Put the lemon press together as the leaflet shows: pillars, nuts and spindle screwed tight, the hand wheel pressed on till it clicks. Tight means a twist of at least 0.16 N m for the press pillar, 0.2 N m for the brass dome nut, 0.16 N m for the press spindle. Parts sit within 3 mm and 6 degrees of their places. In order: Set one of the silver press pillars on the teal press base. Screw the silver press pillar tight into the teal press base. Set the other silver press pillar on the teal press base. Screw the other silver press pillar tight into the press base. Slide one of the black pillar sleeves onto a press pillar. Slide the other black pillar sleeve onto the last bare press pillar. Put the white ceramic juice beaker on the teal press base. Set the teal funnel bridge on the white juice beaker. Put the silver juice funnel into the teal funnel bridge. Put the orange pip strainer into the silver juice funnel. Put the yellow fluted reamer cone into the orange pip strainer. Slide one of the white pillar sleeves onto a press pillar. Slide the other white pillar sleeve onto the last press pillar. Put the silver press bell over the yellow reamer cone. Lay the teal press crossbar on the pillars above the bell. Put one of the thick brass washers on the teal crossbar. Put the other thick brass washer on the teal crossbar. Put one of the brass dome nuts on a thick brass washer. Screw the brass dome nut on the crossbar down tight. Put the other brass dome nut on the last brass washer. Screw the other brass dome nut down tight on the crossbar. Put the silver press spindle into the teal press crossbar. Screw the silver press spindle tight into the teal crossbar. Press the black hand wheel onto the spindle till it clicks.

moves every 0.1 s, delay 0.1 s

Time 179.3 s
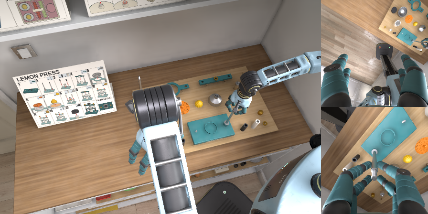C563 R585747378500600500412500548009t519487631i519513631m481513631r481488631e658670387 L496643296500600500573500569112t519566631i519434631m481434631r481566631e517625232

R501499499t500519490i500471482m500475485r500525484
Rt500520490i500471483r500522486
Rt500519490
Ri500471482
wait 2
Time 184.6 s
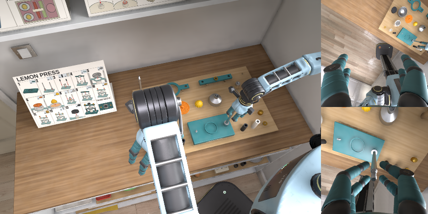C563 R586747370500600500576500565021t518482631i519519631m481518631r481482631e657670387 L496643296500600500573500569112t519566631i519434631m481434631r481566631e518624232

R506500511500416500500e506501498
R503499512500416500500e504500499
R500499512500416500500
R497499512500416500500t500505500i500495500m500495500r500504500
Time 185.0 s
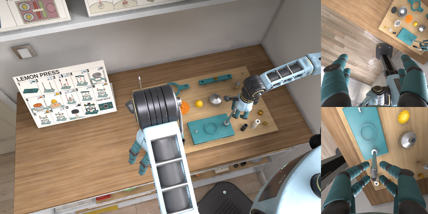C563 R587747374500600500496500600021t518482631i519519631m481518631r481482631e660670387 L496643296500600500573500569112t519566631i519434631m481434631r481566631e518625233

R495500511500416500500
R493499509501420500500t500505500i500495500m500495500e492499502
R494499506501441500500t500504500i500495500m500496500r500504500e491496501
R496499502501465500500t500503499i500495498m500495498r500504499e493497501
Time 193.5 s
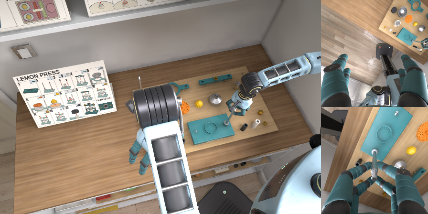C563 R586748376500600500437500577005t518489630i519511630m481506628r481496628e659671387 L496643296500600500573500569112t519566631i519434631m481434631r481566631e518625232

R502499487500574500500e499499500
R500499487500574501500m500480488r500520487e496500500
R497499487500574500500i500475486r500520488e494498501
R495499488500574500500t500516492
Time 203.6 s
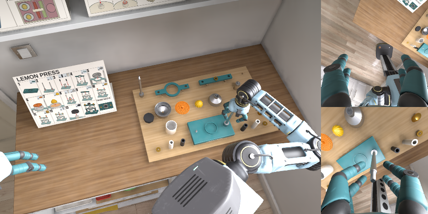C563 R582748369500600500596500471037t518473631i519527631m481527631r481474631e627692307 L412643275500600500572500569112t519566631i519434631m481434631r481566631e434625212

R500499499500501500500
R500499499499502500500
R500500500494501502500
R501502500488500504500
R501503502479499507500
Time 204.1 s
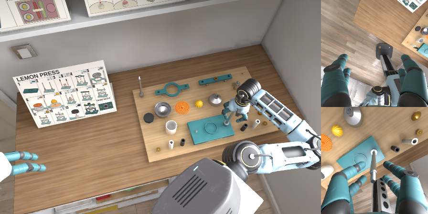C563 R582748369499600497595500470037t518473631i519527631m481527631r481474631e627692308 L412643275500600500572500569112t519566631i519434631m481434631r481566631e434625212

R501504503472499509500e492497540
R501505505467498510500e489490549
R501505506465498511500e485485553
R501505506466498511500e481477556
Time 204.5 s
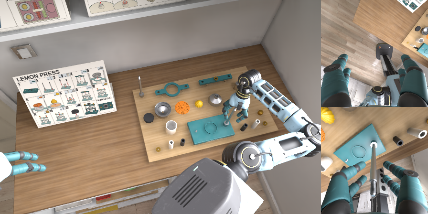C563 R582750369491594468596500471037t518473631i519527631m481527631r481474631e625691319 L412643275500600500572500569112t519566631i519434631m481434631r481566631e434625212

R501507505470499509500
R500514503479499506500
R500524501488500504500
R500538500
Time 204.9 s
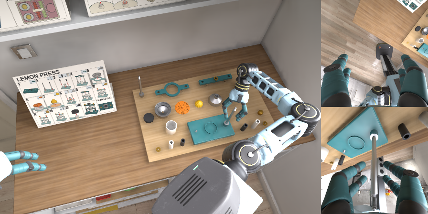C563 R582753371484579441596500473037t518473631i519527631m481527631r481474631e619685335 L412643275500600500572500569112t519566631i519434631m481434631r481566631e434625212

R501550500e481493528
R502554499e478493531
R502552500
R501543499
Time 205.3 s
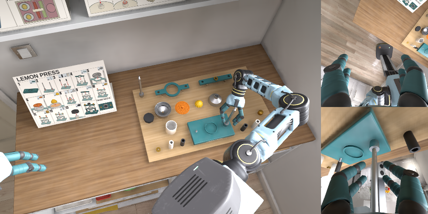C563 R582767371482576438596500473037t518473631i519527631m481527631r481474631e613683343 L412643275500600500572500569112t519566631i519434631m481434631r481566631e434624211

R500532499
R501520498
hold
hold
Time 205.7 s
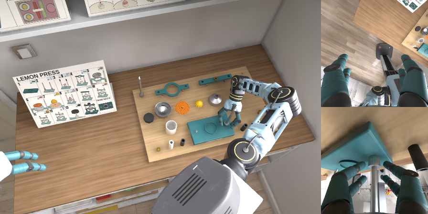C563 R582777371482577438596500473037t518473631i519527631m481527631r481474631e607683350 L412643275500600500572500569112t519566631i519434631m481434631r481566631e434624211

hold
hold
hold
hold
hold
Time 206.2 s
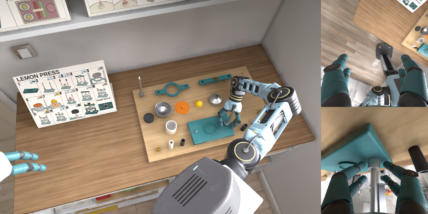C563 R582778371482577439596500473037t518473631i519527631m481527631r481474631e607684350 L412643275500600500572500569112t519566631i519434631m481434631r481566631e434624211

hold
hold
hold
R499499498
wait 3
R499499498
R498499498t500506500i500494500m500494500r500505500
R498499498500499500500t500512500i500488500m500488500r500511500
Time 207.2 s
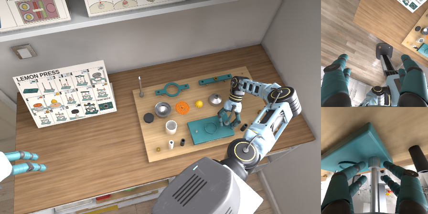C563 R582778371482577439596500473037t518473631i519527631m481527631r481474631e607684350 L412643275500600500572500569112t519566631i519434631m481434631r481566631e434624211

Rt500512500i500488500m500488500r500511500
Rt500510500i500489500m500489500r500511500
R500499499500500500500t500499499i500500499m500494499r500504500
Rm500496500r500504500
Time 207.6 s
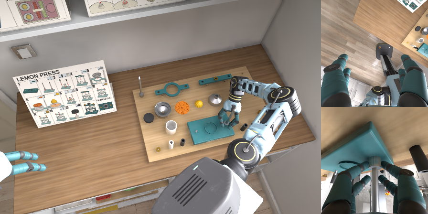C563 R581778371483577439596500473021t518482632i519520632m481515631r481484631e607684350 L412643275500600500572500569112t519566631i519434631m481434631r481566631e434624211

Rt500510497i500485495m500490496r500509497
Rt500525490i500465483m500472484r500528485
Rt500535480i500452466m500460467r500540468
Rt500537476i500449459m500463465r500537466
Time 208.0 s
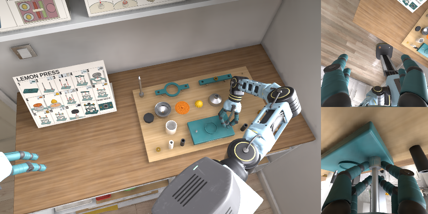C563 R581778371483577439596500473020t518483631i519519631m481505628r481493628e607684350 L412643275500600500572500569112t519566631i519434631m481434631r481566631e434624211

Rt500535477i500449460m500464467r500536467
hold
Ri500449459
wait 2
R500499499500508500500
R500499499500516500500
R500499499500522500500
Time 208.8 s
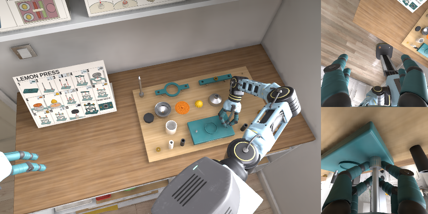C563 R581778371482577439596500472018t518485630i519519631m481504627r481495628e607684350 L412643275500600500572500569112t519566631i519434631m481434631r481566631e434624211

R500499499500525500500
R500499499500526500500
R499499499500527500500
R499499499501527500500
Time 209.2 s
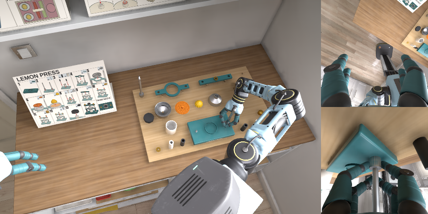C563 R581778371468577445587500450018t518485630i519519631m481504627r481495628e610683347 L412643275500600500572500569112t519566631i519434631m481434631r481566631e434624211

R499499499501527500500
R500498499500527501500
R500498499500526501500
R500498498500519501500
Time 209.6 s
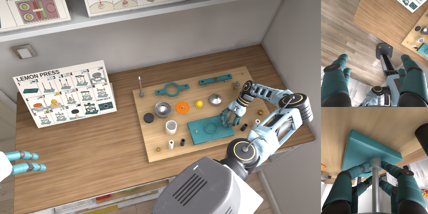C563 R580778372454577456570500428018t518485630i519519631m481504627r481495628e615682342 L412643275500600500572500569112t519566631i519434631m481434631r481566631e434624211

hold
hold
R500498498500503500500
hold
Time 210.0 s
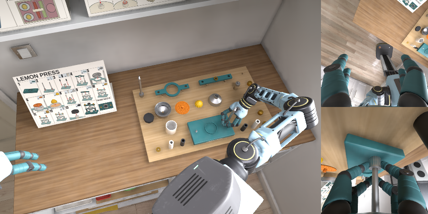C563 R580778372448577463558500418018t517484631i519518631m481504627r481495628e617681338 L412643275500600500572500569112t519566631i519434631m481434631r481566631e434624211

hold
R499499498500508500500
R499499498500515500500
R499498498501521500500
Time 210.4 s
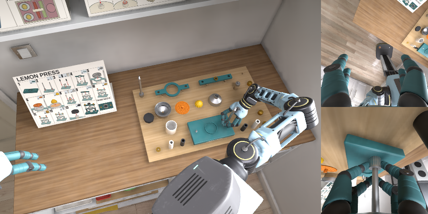C563 R580778372447577464556500417018t517484631i519519631m481504627r481495628e617681338 L412643275500600500572500569112t519566631i519434631m481434631r481566631e434624211

R499498499501523500500
R500498499500518501500
hold
Rt502536477i499451460
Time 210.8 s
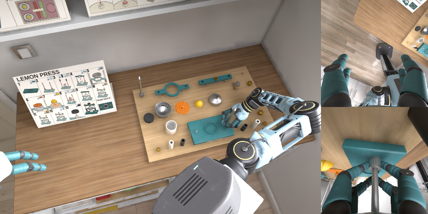C563 R580778372441577476538500408018t517484631i519518631m481504627r481495628e620680333 L412643275500600500572500569112t519566631i519434631m481434631r481566631e433624211

R499498499500503500500
hold
R503499499
Rt500527485i499459473m500471477r500529477
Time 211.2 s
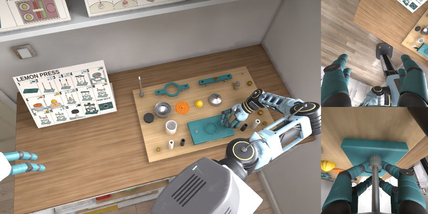C563 R578778372440577478534500406017t519485630i519518631m481504627r481495628e621680333 L411643275500600500572500569112t519566631i519434631m481434631r481566631e434624211

Rt500510496i500484494m500489494r500511494
R503499499501499499500t500499500i500501500m500501500r500499500
Rt500497500i500503500m500503500r500497500
Rt500496500i500505500m500505500r500496500
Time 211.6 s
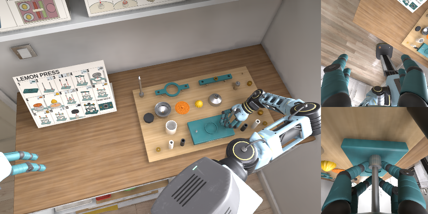C563 R579778372439577478534500406020t519483631i519519631m481505628r481493628e621679333 L412643275500600500572500569112t519566631i519434631m481434631r481566631e434624211

Rt500489500i500511500m500516502r500485502
R501499499500498500500t500488500m500517503r500484503
R500499498500490500500t500494500i500503499m500515502r500486502
R500499498500480500500m500509501r500491501
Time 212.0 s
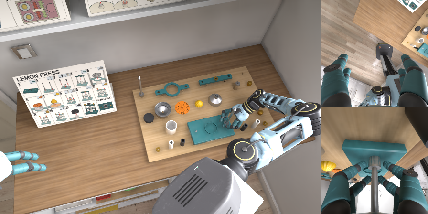C563 R580778372440577478535500406039t519473631i519528631m481517629r481482630e621679333 L412643275500600500572500569112t519566631i519434631m481434631r481566631e434624211

R500499498500472500500t500502501i500498500m500505501
R500499498500467500500t500502500
R501500498500465500500
R501500497500464500500m500501500
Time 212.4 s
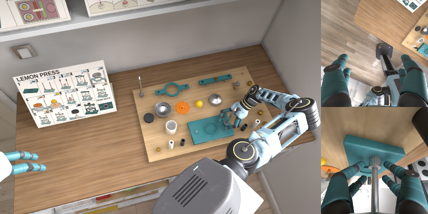C563 R580778372447577464556501417039t519472631i519528631m481526631r481474631e617680338 L412643275500600500572500569112t519566631i519434631m481434631r481566631e434624212

R501499497500464500500
R501499497500464499500
R501499498500465499500
R501499498500466499500
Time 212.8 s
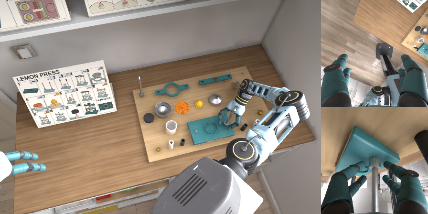C563 R581778371464577447583501444038t519473631i519527631m481527631r481473631e611682346 L412643275500600500572500569112t519566631i519434631m481434631r481566631e434624211

R501499499500475500500
hold
hold
hold
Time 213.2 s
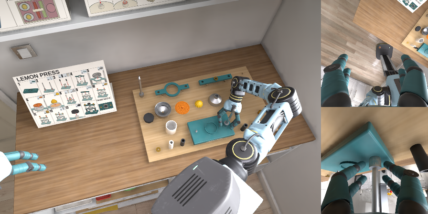C563 R581778371481577439596500471038t519473631i519527631m481527631r481473631e607683350 L412643275500600500572500569112t519566631i519434631m481434631r481566631e434624211

hold
hold
hold
hold
hold
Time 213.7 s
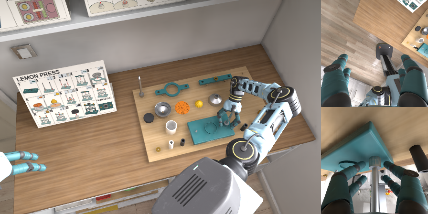C563 R581778371482577439596500473038t519473631i519527631m481527631r481473631e607684350 L412643275500600500572500569112t519566631i519434631m481434631r481566631e434624211

hold
R501499499t500505500i500494500m500494500r500505500
R501499499500499500500t500511500i500488500m500488500r500511500
Rt500512500i500488500m500488500r500511500
Rt500511500i500488500m500489500r500511500
Rt500505498i500489496m500492497r500508497
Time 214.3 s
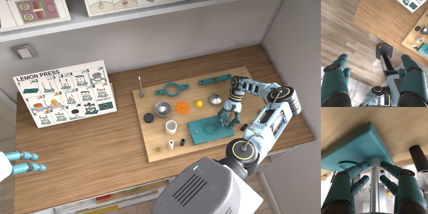C563 R582778371483577438596501473023t519481631i519520632m481518631r481481631e607684350 L412643275500600500572500569112t519566631i519434631m481434631r481566631e434624211

R500500498500501500500t500518490i500469483m500475485r500525486
Rt500530481i500454465m500462470r500537471
Rt500533479i500452462m500465470r500535471
R500499499t499534479i500452461m500467472r500533473
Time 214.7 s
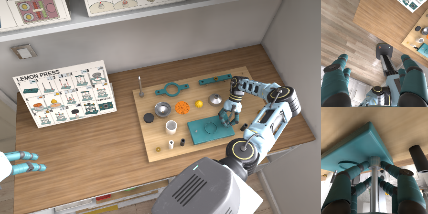C563 R582778371482577438596500473019t519483630i519518631m481505626r481495626e607684350 L412643275500600500572500569112t519566631i519434631m481434631r481566631e434624211

Rt499533480
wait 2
R500499499501506500500
R500499499501512500500
R500499499501517500500
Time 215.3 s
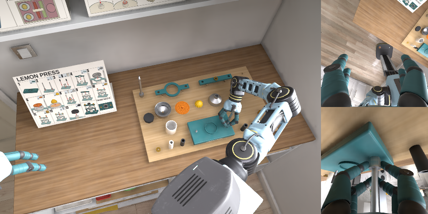C563 R581778371482577439596500471018t519483630i519518631m481504626r481495626e607684350 L412643275500600500572500569112t519566631i519434631m481434631r481566631e434624211

R500498499500520500500
R499498499500521500500
R499498499500521500500
R499498499500522500500
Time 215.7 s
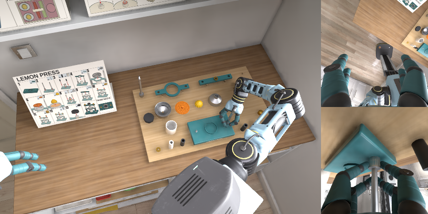C563 R581778371471577443589500454018t518483630i519517631m481504626r481495626e610683348 L412643275500600500572500569112t519566631i519434631m481434631r481566631e434624211

R499498500500521500500
R499498499500516501500
hold
hold
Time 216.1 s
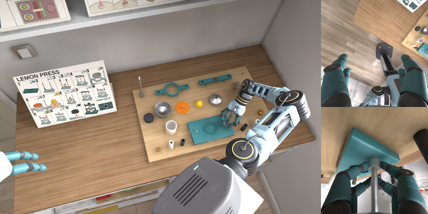C563 R581778371460577450577500437018t517482630i519517631m481504626r481495626e612681345 L412643275500600500572500569112t519566631i519434631m481434631r481566631e434624211

hold
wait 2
R499499499501501500500t501519492i500472486m500482489r500519489
R499499499501500500500t500501500i500501500m500501500r500501500
Rt500498500i500502500m500502500r500498500
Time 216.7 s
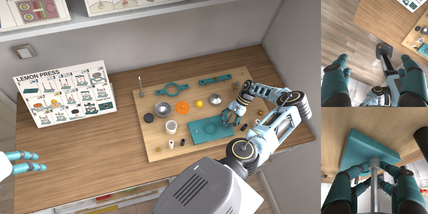C563 R581778371458577452576500435019t517482630i519517630m481504626r481495626e613681344 L412643275500600500572500569112t519566631i519434631m481434631r481566631e433624211

R500497500t500496500i500504500m500504500r500496500
R506489505500501500500t500491500i500507500m500512502r500488502
R512479511500502500500t501492500i500508500m500515503r500485503
R518468518t501496500i500506500m500515503r500486503
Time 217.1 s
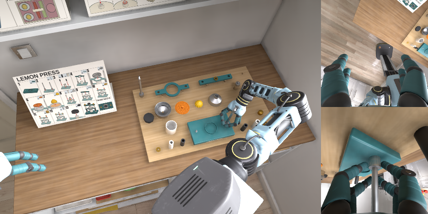C563 R581777372458577452576501435029t517477631i519522631m481510627r481490627e613681344 L412643275500600500572500569112t519566631i519434631m481434631r481566631e433624211

R521460522t501501500i500501500m500508503r500493503e506497492
R523451528500502499500t501507499i500488498m500494500r500506500e504499494
R521443534501505499500t501504500i500496500m500501501r500499501e504499495
R513436539501509498500t500510497i500484495m500485495r500515495
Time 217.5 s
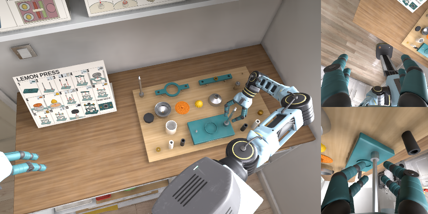C563 R586766379457577453574501433034t518475631i519525631m481521630r481479630e615680341 L412643275500600500572500569112t519566631i519434631m481434631r481566631e434625211

R501433542502513498500t500499501i500502501m500504501r500496501
R483436543502516497500t500498501
R465441542503519496500
R448449539503520496500r500495501
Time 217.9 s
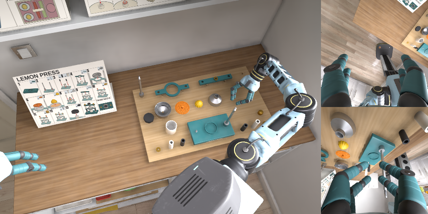C563 R588747392454579460566501425025t519479630i519519630m481518630r481482630e615679341 L412643275500600500572500569112t519566631i519434631m481434631r481566631e434624211

R436457535503521495500
R427466530503521495500
R421473526503521496500
R418480523503521496500
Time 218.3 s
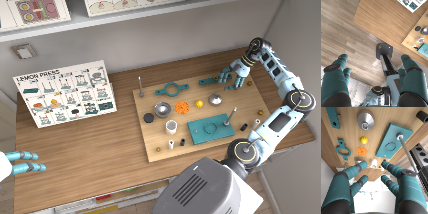C563 R571733404451583473549500413029t519477631i519523631m481522631r481477631e613678344 L412643275500600500572500569112t519566631i519434631m481434631r481566631e434624211

R415484520503521496500
R414489517502521496500
R413492515502521496500
R413495514502521495500
